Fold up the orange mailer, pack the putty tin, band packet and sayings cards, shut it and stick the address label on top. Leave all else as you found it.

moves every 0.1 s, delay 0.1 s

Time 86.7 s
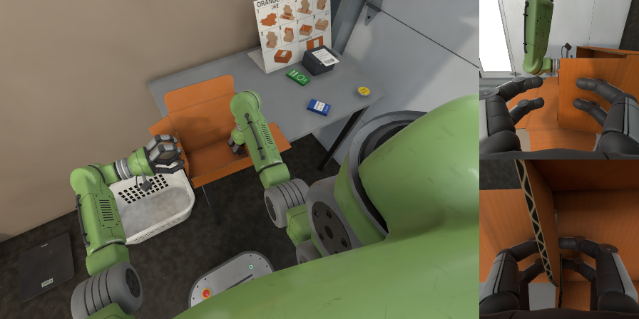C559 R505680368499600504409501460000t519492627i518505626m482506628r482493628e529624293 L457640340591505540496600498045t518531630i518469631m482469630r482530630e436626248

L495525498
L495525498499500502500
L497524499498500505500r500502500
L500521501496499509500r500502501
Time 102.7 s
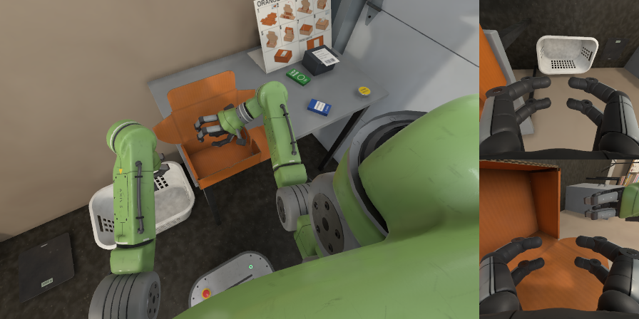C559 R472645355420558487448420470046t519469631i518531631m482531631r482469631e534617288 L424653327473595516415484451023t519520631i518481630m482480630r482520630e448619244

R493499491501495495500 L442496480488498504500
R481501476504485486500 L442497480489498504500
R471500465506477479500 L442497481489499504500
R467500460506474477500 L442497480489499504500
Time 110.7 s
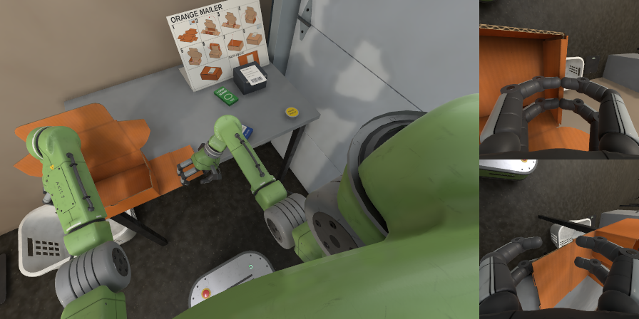C559 R458674333445579473429439464046t519469631i518531631m482531631r482469631e529623282 L371659310462590481420457459000t519509629i518495630m482494630r482507629e431618256

R491464502495500509500
R485463502494500511500
R481463502493500512500
R478464502493499513500
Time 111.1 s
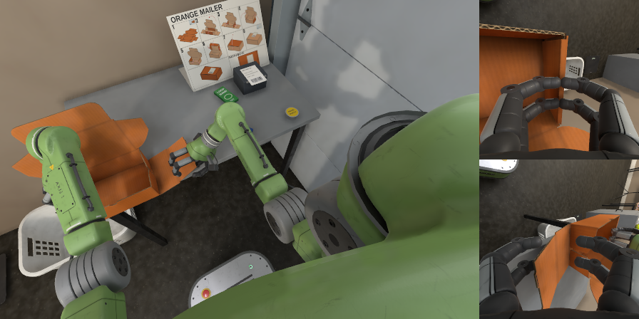C559 R452657333434568467439426470046t519469631i518531631m482531631r482468631e528619286 L371659310462590481420457459000t519509629i518495630m482494630r482507629e431618256

R474466501492500516500r500502500
R470469498491500517500i500498499
R470474497491500518500t500503499i500493497m500494498r500507498
R470477496491500518500t500506499i500489497m500490497r500510497
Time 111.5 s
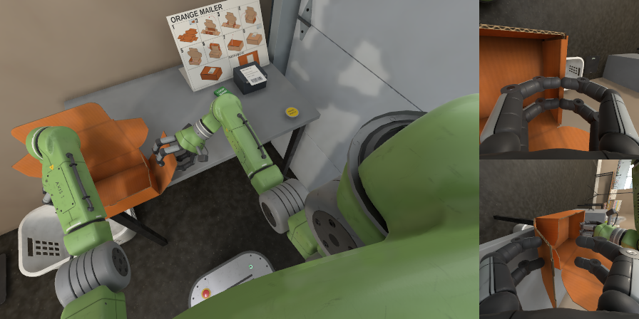C559 R440644333421546460458411479044t519469631i518529630m482530631r482470631e525618290 L371659310462590481420457459000t519509629i518495630m482494630r482507629e431618256

R472483496491500518500t500502500i500496499m500496499r500504499
R473486495491500519500t500497500i500506502m500504501r500496501
R474491494491500519500r500492502
R475495493491501517500m500505501r500493502
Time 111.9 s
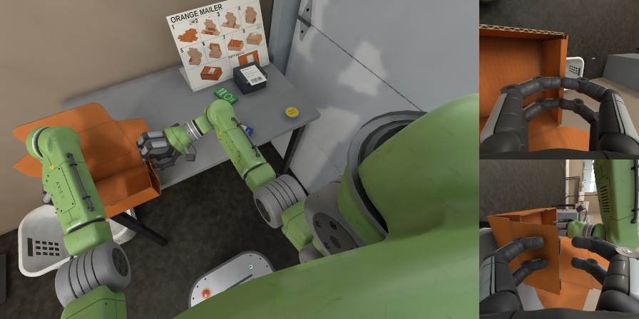C559 R430637332413523456480403490041t519470630i518527630m482527630r482472630e523619292 L371659310462590481420457459000t519508629i518495630m482494630r482507629e431618256

R482505495493501513500r500495501
R491515497496501509500
R500522500498500505500
R505523502499500501500
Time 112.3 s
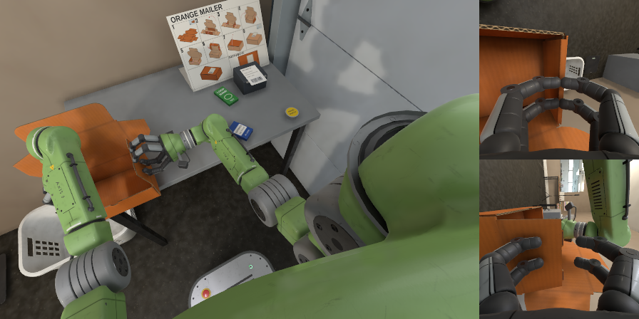C559 R424640330411504455497400498047t519468630i518531631m482531630r482467631e520623294 L371659310462590481420457459000t519508629i518495630m482494630r482507629e431618256

R505524502501500498500r500499500
R502524501502500495500
R499522500504500492500r500500501
R497519499506500489500r500501501
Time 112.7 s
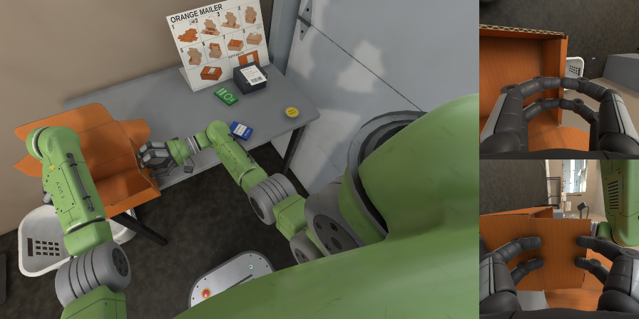C559 R426651331411509455492400496047t519468630i518531631m482531630r482467631e520625296 L371659310462590481420457459000t519508629i518495630m482494630r482507629e431618256

R496512498508500485500r500502500
R496506497509500482500
R495502497510501482500
R494502496509500482500
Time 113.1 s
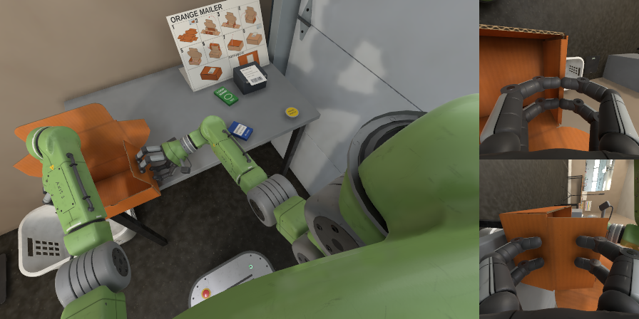C559 R425655331415531457473405486047t519469630i518531630m482531630r482468631e519623294 L371659310462590481420457459000t519508629i518495630m482494630r482507629e431618256

R494502496509500481500
R494502497510500481500
R494503497510500481500i500499501m500500501
R495504497509500481500
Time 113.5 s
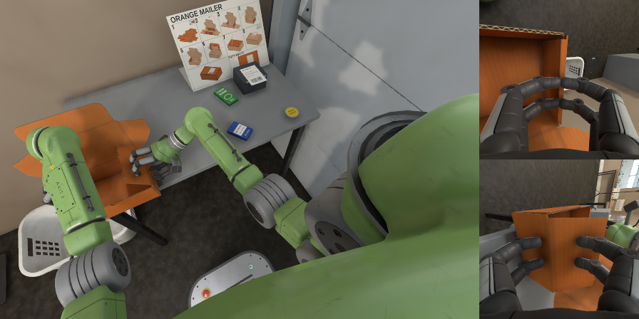C559 R423656330428560464447420473047t519469630i518531630m482531630r482469631e516619293 L371659310462590481420457459000t519508629i518495630m482494630r482507629e431618256

R495505497509500481500
R495505497510500481500
R495505497510500481500
R496505497509500481500
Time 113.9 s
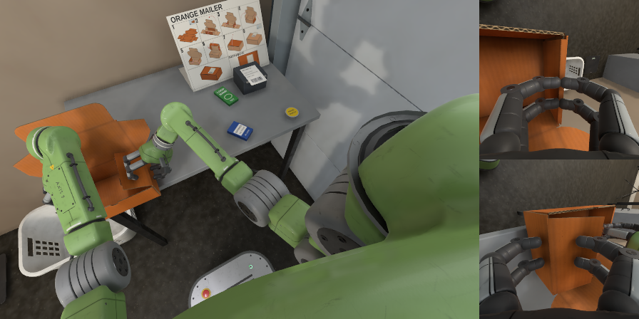C559 R422659330446580474428440464046t519469630i518531631m482531631r482469631e510614293 L371659310462590481420457459000t519508629i518495630m482494630r482507629e431618256

R496506497509500481500
R497506497510500482500
R497507498510500482500
R498508498510500482500i500501500
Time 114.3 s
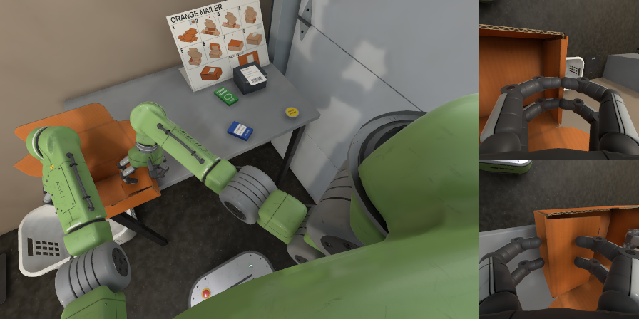C559 R422661329466592484417462458045t519469630i518530630m482531631r482469631e505611293 L371659310462590481420457459000t519508629i518495630m482494630r482507629e431618256

R498509498514501487500
R498511499518501492500i500502501
R499513499520501495500
R500514499519502496500
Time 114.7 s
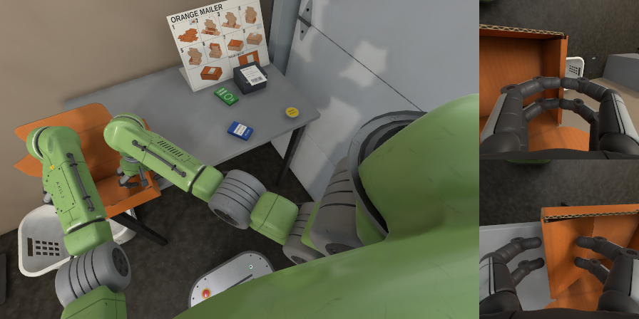C559 R421665330482598504412485454046t519469630i518531630m482531631r482469631e499609290 L371659310462590481420457459000t519508629i518495630m482494630r482507629e431618256

R500516500518502499500
R500518501516501501500
R501519501515501503500
R500517500513501503500
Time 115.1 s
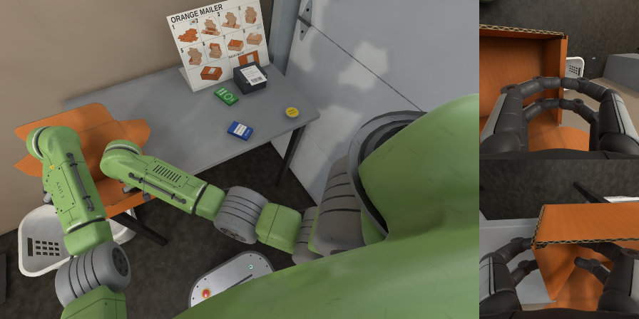C559 R421672331483594529411498455048t519469630i518533631m482531631r482469631e502617282 L371659310462590481420457459000t519508629i518495630m482494630r482507629e431618256

R501511500508500502500i500498501
R500504500i500498500
hold
Ri500497499
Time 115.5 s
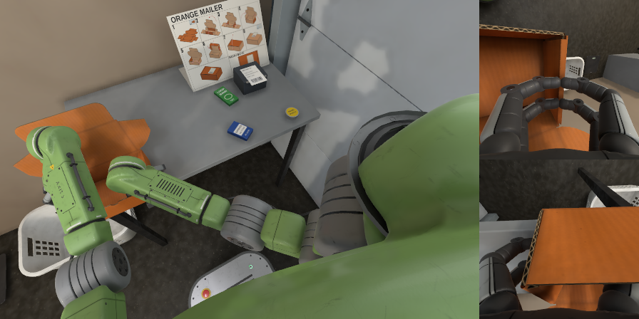C559 R421674331481591536411500455048t519469630i518533632m482531631r482469631e504619280 L371659310462590481420457459000t519508629i518495630m482494630r482507629e431618256

Rt500502501i500499500m500497500r500503500
R501501500t500504501i500500501m500495500r500505500 L500507498
Rt500504500i500500501m500495500r500505500
Rt500506500i500499500m500495500r500505500 L500506498
R501500501501500500500i500499500m500495500r500505500
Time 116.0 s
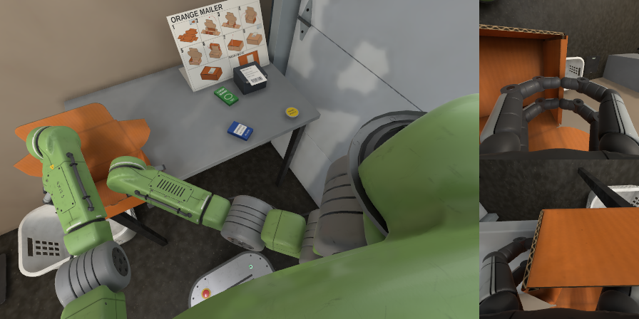C559 R422674331481591536411500455045t519472631i518533632m482526631r482473631e505620280 L371659310462590481419457459000t519508629i518495630m482494630r482507629e431618256

R502500501m500499500r500501500 L500505498
R502500501t500504497i500487496m500488494r500511495 L500504498
R502500501t500512493i500475489m500476486r500521488 L500498498
R502500501t500517490i500468483m500470480r500528482 L501491499501500499500
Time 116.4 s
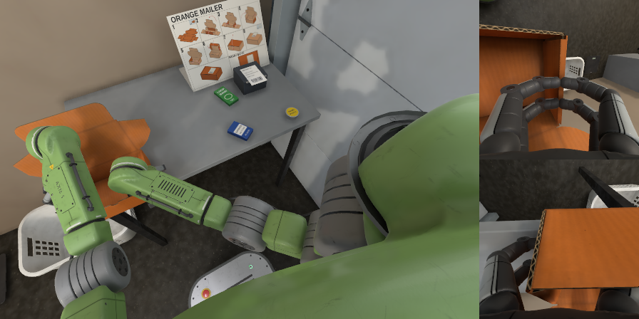C559 R422674331481591537411500455038t519476630i518531631m482524631r482477630e505620280 L371659310462591481419458459000t519508630i518494630m482494630r482507629e431618256

R502499500t500513493i500477488m500477486r500524485 L505484503506500492500i500505497m500505497
R504499500t500511495i500484493m500481490r500522487 L510480507512500485500t500497498i500506497m500507497r500493497
R504499500t500511497i500489496m500481492r500521490 L514483509518500478500t500496497i500507496m500507496r500493496
R504499500t500507498i500493498m500485494r500517492 L515487510520499476500i500507496m500508496r500492496
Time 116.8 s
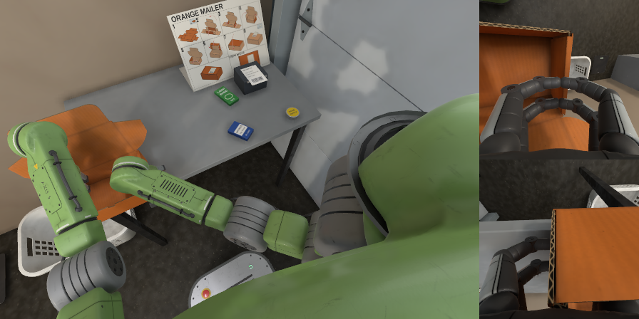C559 R424675331481591536411500455007t519487625i518510623m482510624r482488625e507620279 L374655311472595488415470456000t519507630i518495630m482494630r482506630e430614254

R502499500t500505498i500495498m500488494r500514493 L511492507513499483500t500495497i500508495m500509495r500491495
Ri500494497m500487492r500514491 Li500509495m500510494r500490494
L502499501501500498500i500508495m500509494r500491494
Lt500499500i500502499m500503498r500498499
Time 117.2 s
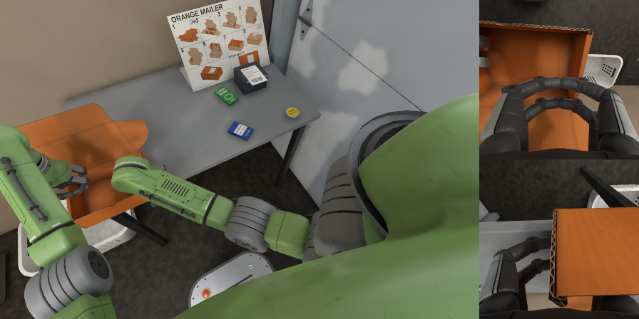C559 R424675332481591537411500455006t519489627i518510625m482510626r482489628e507620279 L378651315495600506412498452000t519507630i518496630m482494630r482506630e427610252

Lt500500499i500501499m500502498
L504498501503500496500t500500499
R502499500 L509495505512500486500
R503500500 L514492510519499477500
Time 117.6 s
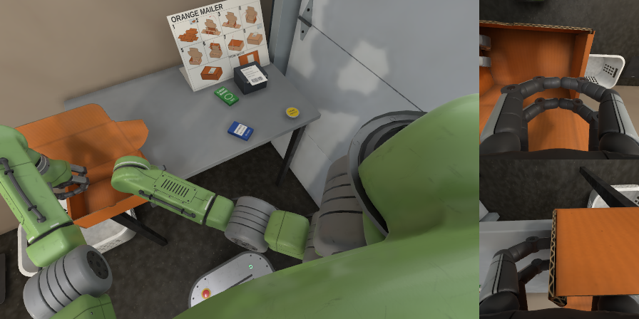C559 R424675332481591537411500455006t519489627i518510625m482510626r482489628e507620279 L379651315497600508412501452000t519508630i518495630m482493630r482506630e426610252

R504500501r500514490 L516490511522499473500t500499500
R503500501501500501500 L518490512523499471500
R503499501 L519491513524499471500
R504499500m500486491 L522492515523499473500
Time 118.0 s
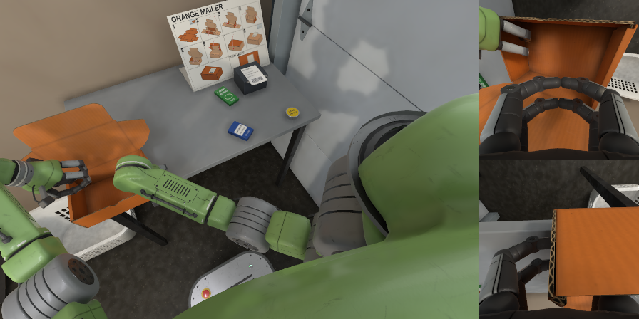C559 R425675332481591537411500455006t519489627i518511625m482510626r482489628e509621279 L387647321535585538424550459000t519508630i518495630m482493630r482506630e421608246

R504499501 L528495520520499476500
R504500501 L535498524515499481500r500498498
R503499501i500495497 L540502527508500489500
R503499501 L541504528i500502499m500502499
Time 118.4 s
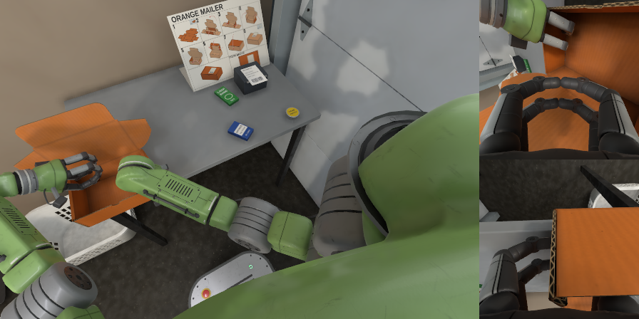C559 R426675333481591537411500455006t519489627i518511625m482510626r482489628e509621279 L397645329556561556442577473000t519508630i518495630m482493630r482506630e422611245

L542506529t500498499r500498499
L536505524m500502499
R501499499 L521503513
L507501504501499500500
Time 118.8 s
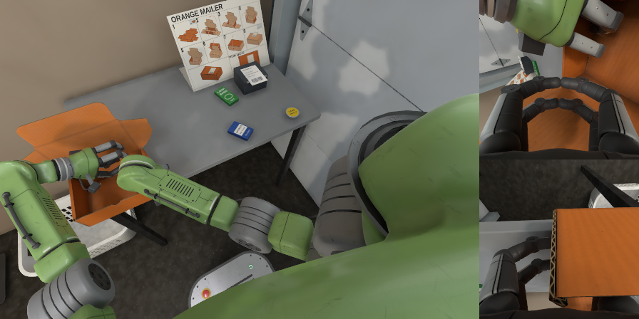C559 R426675333481591537411500455006t519489627i518511625m482510626r482489628e509621279 L413647340558558557445580475000t519508630i518495630m482493630r482506630e428615247

hold
Ri500495498
Rt499504498 L501499499
hold
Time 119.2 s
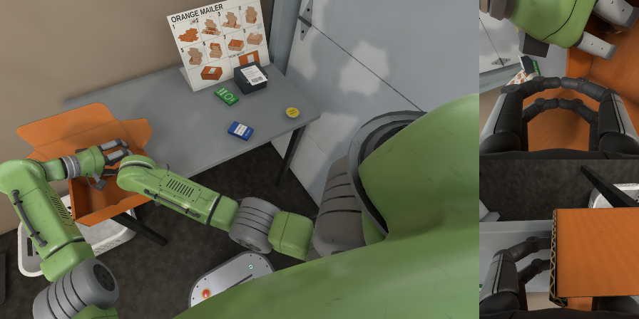C559 R427675333481591537411500455006t519489627i518511625m482510626r482489628e510621279 L415647342558558558445580475000t519508630i518495630m482493630r482506630e429615247

hold
hold
R503499500m500486490r500515489 L502498499
hold
hold
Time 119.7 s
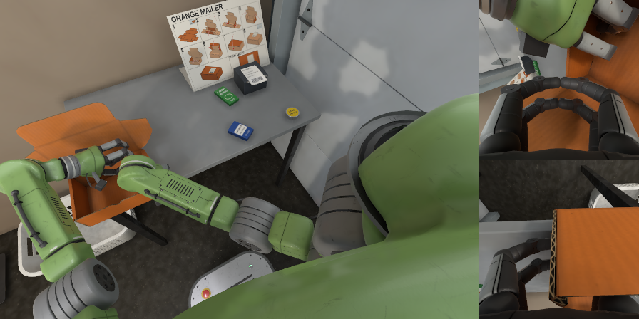C559 R427675333481591537411500455006t518489627i518511625m482510626r482489628e510621279 L415647341558558558445580475000t519508630i518495630m482493630r482506630e429615246

hold
L510503507500501500500
L519507515
L520511516500501501500
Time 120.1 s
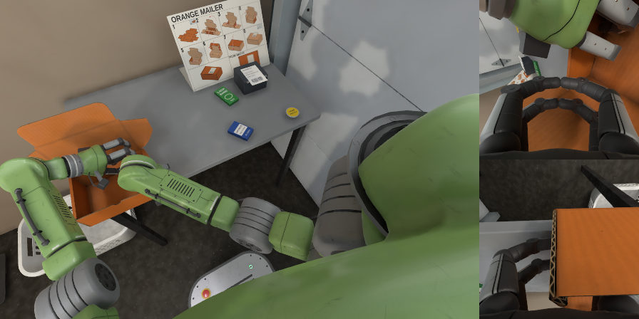C559 R427675333481591537411500455006t518489627i518511625m482510626r482489628e510621279 L417648343558558557445580475000t519508630i518495630m482493630r482506630e429616247

L515512511
L509513505
L504512501500500500500
L501512499r500499499
